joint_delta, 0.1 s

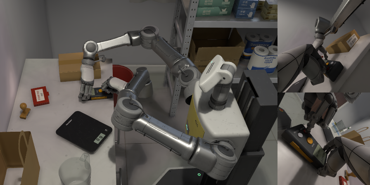R joints 53 82 -56 86 -44 63 79, 606 -350 26, 32 14 -94, -12 99 10, 60, tips 12 13 134, 25 90 136, 6 90 135, -11 83 131. L joints 110 -1 -82 92 -151 83 -76, 491 -342 48, 51 -25 -82, -74 36 -57, 0, tips 22 -47 87, 19 -50 134, 6 -47 80, -10 -43 71. Torso joints 528. Camera 516 887 1244, -11 -71 -70, -99 10 6

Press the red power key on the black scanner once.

R500500500500500500501485t501528495i499483498m500488498r500500500 L511511520510515508486500t500500500i500499501m500500500r500500500
